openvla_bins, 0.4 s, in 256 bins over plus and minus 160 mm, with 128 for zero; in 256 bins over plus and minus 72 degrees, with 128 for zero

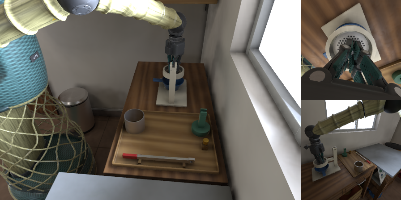R 117 -158 1043, 2 79 62, 61 48 -63, 4. Base. Camera 655, -2 -78 -62

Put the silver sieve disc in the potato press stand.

128 129 128 128 128 128 0 128 128 128
